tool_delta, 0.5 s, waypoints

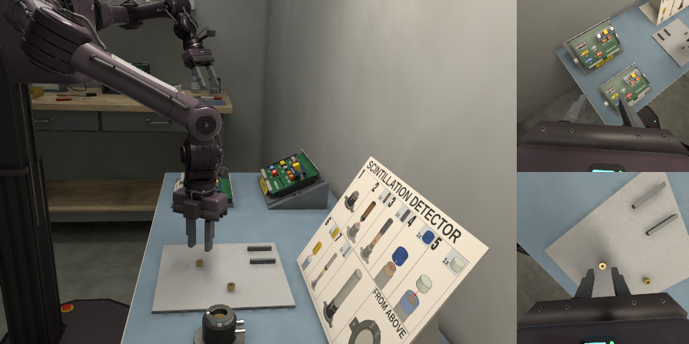R -110 455 840, 0 100 -1, 92 0 -39, 32. L -164 181 1480, 42 87 -27, -55 0 -84, 60. Base. Camera 1321, 1 32 95, 100 -4 0

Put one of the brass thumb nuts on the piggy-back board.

R501499541500501500500 L500500500500500500500 B500500500
